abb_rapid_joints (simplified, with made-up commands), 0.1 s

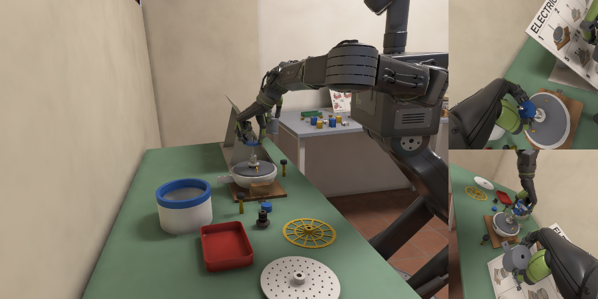R joints 96 69 -90 132 83 -47 17, 399 -141 190, 11 13 -98, 62 76 18, 48, tips 15 15 124, 24 78 126, 6 79 126, -10 42 56, -22 42 51. L joints 107 38 -104 113 69 -58 59, 489 67 171, 1 -1 -100, -90 43 -1, 35, tips 15 -17 125, 25 -66 126, 6 -68 125, -10 -43 56, -22 -42 51. Torso joints 397. Base. Camera 519 1033 457, 6 -95 -31, -100 -4 -7
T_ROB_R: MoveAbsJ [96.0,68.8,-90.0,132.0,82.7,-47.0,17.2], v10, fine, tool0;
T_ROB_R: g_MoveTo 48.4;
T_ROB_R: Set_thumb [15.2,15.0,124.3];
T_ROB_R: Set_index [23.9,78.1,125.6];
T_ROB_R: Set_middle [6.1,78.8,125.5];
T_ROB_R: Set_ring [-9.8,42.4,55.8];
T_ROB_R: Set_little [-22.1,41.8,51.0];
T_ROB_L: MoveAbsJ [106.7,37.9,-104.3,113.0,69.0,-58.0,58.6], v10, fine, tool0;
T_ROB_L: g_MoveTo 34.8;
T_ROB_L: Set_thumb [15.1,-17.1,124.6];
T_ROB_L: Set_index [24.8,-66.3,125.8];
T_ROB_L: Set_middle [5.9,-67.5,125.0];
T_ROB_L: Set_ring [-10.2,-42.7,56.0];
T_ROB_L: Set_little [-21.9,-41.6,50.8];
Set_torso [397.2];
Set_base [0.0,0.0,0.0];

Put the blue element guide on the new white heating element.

T_ROB_R: MoveAbsJ [96.0,68.8,-90.0,132.0,82.6,-47.0,17.3], v10, fine, tool0;
T_ROB_R: g_MoveTo 33.8;
T_ROB_R: Set_thumb [17.1,38.4,120.1];
T_ROB_R: Set_index [23.4,68.3,124.8];
T_ROB_R: Set_middle [6.2,67.0,123.3];
T_ROB_R: Set_ring [-10.0,41.9,56.1];
T_ROB_R: Set_little [-21.7,41.8,51.0];
T_ROB_L: MoveAbsJ [103.5,37.8,-105.6,113.2,64.3,-56.4,60.8], v200, fine, tool0;
T_ROB_L: g_MoveTo 20.0;
T_ROB_L: Set_thumb [16.7,-40.4,119.7];
T_ROB_L: Set_index [22.7,-54.3,122.5];
T_ROB_L: Set_middle [6.2,-57.9,122.1];
T_ROB_L: Set_ring [-10.5,-42.2,55.8];
T_ROB_L: Set_little [-21.2,-40.8,51.4];
Set_torso [398.1];
Set_base [-0.1,0.0,0.0];
